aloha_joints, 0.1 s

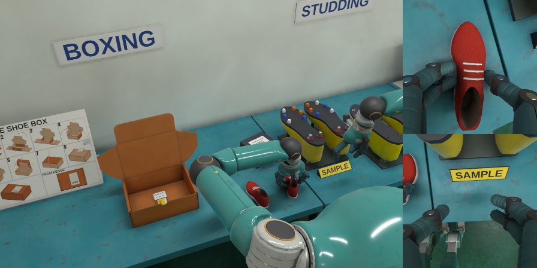R joints 141 89 -117 132 -89 65 -22, 437 -250 139, 25 0 -97, -1 -100 0, 55, tips 0 -37 145, 12 35 147, -12 36 147. L joints 102 34 -78 101 -111 69 -19, 484 -78 29, 23 -27 -94, -38 -91 17, 34, tips 0 26 146, 12 -26 147, -12 -25 147. Torso joints 413. Base. Camera -301 485 949, 77 -22 -59, -32 -95 -6
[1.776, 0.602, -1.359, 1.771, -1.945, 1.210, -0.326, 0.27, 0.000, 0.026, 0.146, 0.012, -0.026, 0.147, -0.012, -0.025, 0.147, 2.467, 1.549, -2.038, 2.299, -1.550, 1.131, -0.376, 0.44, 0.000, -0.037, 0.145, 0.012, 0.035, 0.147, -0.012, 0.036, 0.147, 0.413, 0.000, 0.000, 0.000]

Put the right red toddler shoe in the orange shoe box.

[1.776, 0.602, -1.359, 1.771, -1.945, 1.210, -0.326, 0.15, 0.000, 0.026, 0.146, 0.012, -0.026, 0.147, -0.012, -0.020, 0.147, 2.467, 1.549, -2.038, 2.300, -1.551, 1.131, -0.375, 0.44, 0.000, -0.036, 0.145, 0.012, 0.035, 0.147, -0.012, 0.036, 0.147, 0.413, 0.000, 0.000, 0.000]
